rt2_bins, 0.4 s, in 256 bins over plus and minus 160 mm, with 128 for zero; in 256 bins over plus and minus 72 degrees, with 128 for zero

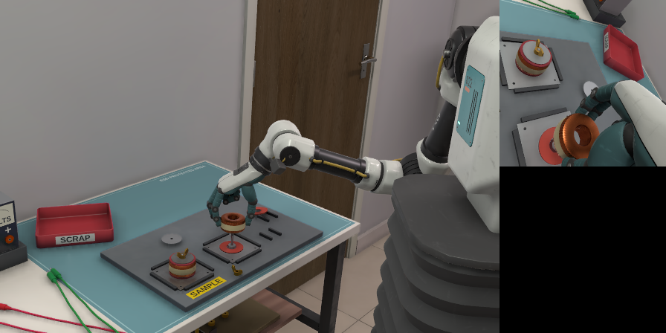R 444 -328 92, 0 1 -100, 100 8 0, 50, tips 15 14 124, 24 79 125, 6 79 125, -10 43 56, -22 42 51. Base. Camera 370 887 719, 3 -93 -38, -100 -6 5

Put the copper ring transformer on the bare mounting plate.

0 129 128 115 127 128 128 161 128 128 128 128 128 128 128 128 128 128 128 128 128 128 128 128 128 128
